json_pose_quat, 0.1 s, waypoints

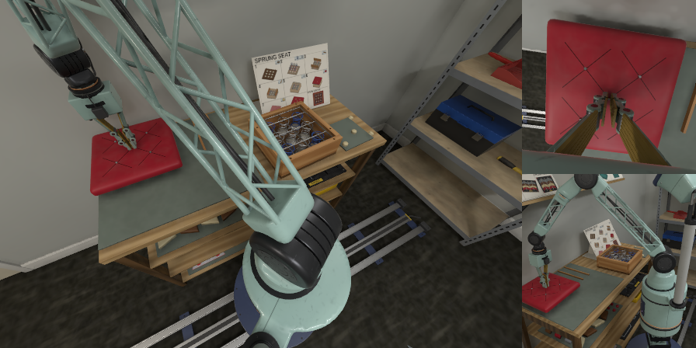R 794 -57 98, 0 0 -100, -53 -85 0, 7. Base. Head -58 54. Camera 19 148 687, 31 -50 -81, -85 -53 0
{"arm": {"position": [0.794, -0.057, 0.098], "rotation": [0.000, 0.961, -0.277, 0.000], "gripper": 0.007}, "base": [0.000, 0.000, 0.000], "head": [-1.012, 0.944]}

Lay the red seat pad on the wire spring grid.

{"arm": {"position": [0.771, -0.069, 0.140], "rotation": [-0.001, 0.961, -0.277, 0.003], "gripper": 0.000}, "head": [-1.007, 0.943]}
